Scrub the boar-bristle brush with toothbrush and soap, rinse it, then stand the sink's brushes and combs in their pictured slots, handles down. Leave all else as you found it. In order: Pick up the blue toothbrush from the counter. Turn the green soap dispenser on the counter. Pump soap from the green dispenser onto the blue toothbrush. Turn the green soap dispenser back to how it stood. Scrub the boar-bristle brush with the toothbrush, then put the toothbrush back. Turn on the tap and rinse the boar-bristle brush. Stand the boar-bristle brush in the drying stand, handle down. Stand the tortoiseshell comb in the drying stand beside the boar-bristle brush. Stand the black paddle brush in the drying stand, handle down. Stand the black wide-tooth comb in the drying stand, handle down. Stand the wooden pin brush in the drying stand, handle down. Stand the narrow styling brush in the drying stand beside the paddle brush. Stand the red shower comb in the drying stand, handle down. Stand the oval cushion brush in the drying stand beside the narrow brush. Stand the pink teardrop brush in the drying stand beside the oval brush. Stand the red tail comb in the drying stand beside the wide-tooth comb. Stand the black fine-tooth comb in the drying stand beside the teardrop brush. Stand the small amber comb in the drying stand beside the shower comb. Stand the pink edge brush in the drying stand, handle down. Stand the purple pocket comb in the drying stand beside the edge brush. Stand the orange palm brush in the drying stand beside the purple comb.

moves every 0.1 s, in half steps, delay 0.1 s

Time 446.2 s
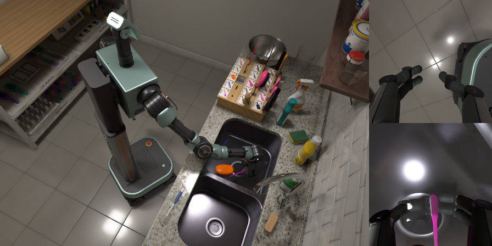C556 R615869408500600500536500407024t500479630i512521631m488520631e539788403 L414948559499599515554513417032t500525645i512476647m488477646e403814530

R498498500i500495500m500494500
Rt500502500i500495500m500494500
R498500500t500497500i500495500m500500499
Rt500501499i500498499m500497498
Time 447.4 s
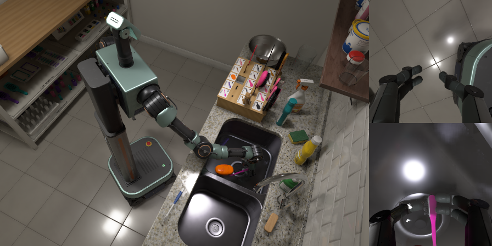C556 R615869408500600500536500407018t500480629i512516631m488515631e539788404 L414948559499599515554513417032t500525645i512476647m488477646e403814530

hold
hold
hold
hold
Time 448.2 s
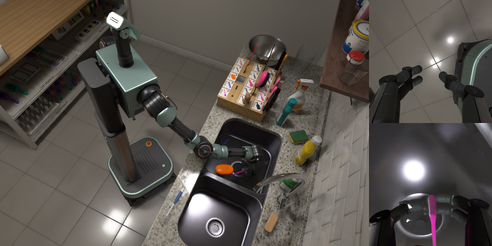C556 R615869408500600500536500407018t500480629i512516631m488515631e539788404 L414948559499599515554513417032t500525645i512476647m488477646e403814530

hold
hold
hold
hold
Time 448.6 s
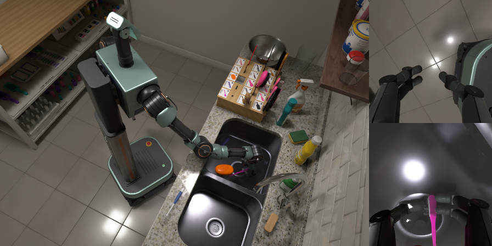C556 R615869408500600500536500407018t500480629i512516631m488515631e539788404 L414948559499599515554513417032t500525645i512476647m488477646e403814530

hold
hold
hold
hold
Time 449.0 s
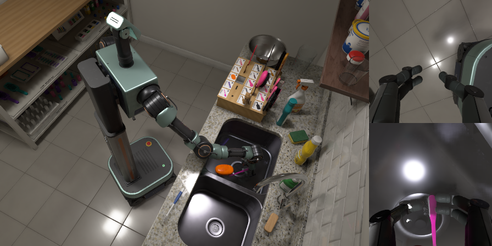C556 R615869408500600500536500407018t500480629i512516631m488515631e539788404 L414948559499599515554513417032t500525645i512476647m488477646e403814530

hold
hold
hold
hold
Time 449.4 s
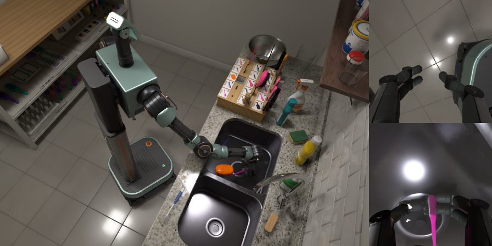C556 R615869408500600500536500407018t500480629i512516631m488515631e539788404 L414948559499599515554513417032t500525645i512476647m488477646e403814530

hold
hold
hold
hold
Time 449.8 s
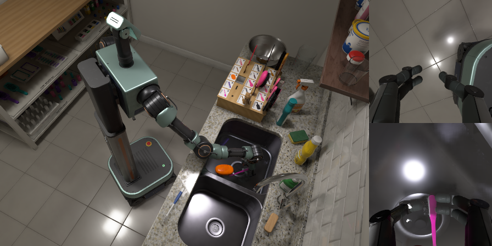C556 R615869408500600500536500407018t500480629i512516631m488515631e539788404 L414948559499599515554513417032t500525645i512476647m488477646e403814530

hold
hold
hold
hold
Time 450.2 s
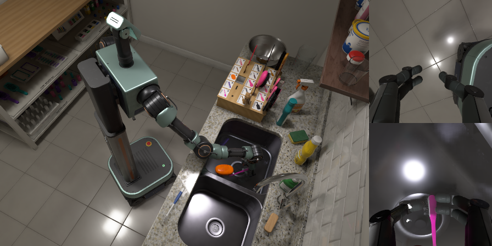C556 R615869408500600500536500407018t500480629i512516631m488515631e539788404 L414948559499599515554513417032t500525645i512476647m488477646e403814530

R498494500
R498488500
R498482500
R498476498
